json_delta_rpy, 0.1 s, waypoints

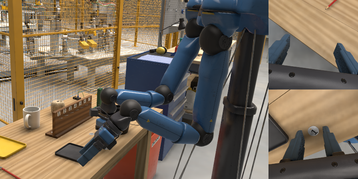R 461 97 25, 0 0 -100, -63 -78 0, 40. L 500 394 123, 65 28 -71, 15 -96 -24, 94. Base. Camera 321 1268 635, 3 -96 -29, -100 -5 8

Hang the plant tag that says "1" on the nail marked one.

{"right": {"position": {"x": 0.1, "y": 0.0, "z": -12.1}, "rotation": {"roll": 0.5, "pitch": -0.8, "yaw": -0.3}}, "left": {"position": {"x": 0.0, "y": 0.0, "z": 0.8}, "rotation": {"roll": -0.2, "pitch": 0.3, "yaw": -0.5}}, "base": {"forward": -0.1, "left": -0.3, "turn_left": 0.0}}
